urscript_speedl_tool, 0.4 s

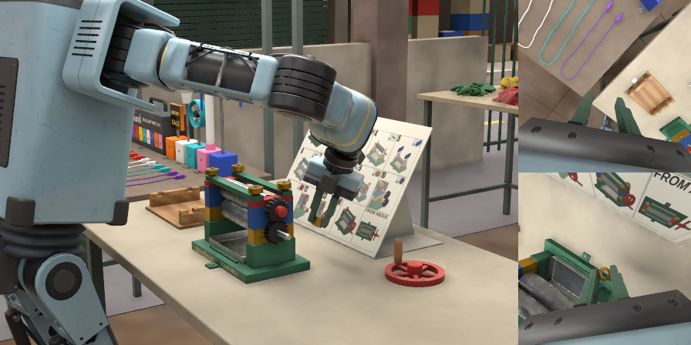R 117 459 1528, -30 94 15, 89 33 -32, 20. L -376 225 2084, 0 100 -1, 86 0 -52, 38. Base. Camera 544, 0 23 97, 100 2 0

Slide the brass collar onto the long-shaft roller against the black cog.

speedl(in_tool([-0.082, 0.042, -0.017, 0.18, -0.18, 0.69]), a=5) # right
rq_move(255) # right
speedl(in_tool([0.000, 0.000, 0.000, 0.00, 0.00, 0.00]), a=5) # left
rq_move(167) # left
set_base([0.000, 0.000, 0.000])
